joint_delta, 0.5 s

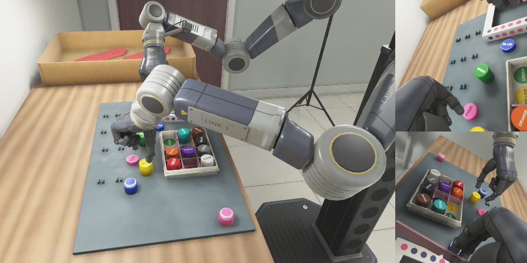R joints 20 52 -21 64 64 -105 -60, 543 -145 87, -13 15 -98, 20 97 12, 0, tips 15 39 124, 24 52 125, 6 52 125, -10 43 56, -22 41 51. L joints 27 69 -69 63 80 -65 -30, 617 85 69, 0 0 -100, -54 84 0, 26, tips 15 -17 125, 15 -74 125, 6 -43 74, -10 -40 66, -22 -39 60. Torso joints 520. Base. Camera 592 648 513, -15 -80 -57, -99 17 3

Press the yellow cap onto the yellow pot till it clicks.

R500499500500500500500500t501518493i498492497m500492496r500500500l500500500 L526499488523509499499498t500498499i500500500m500500500r500500500l500500499 B500500500
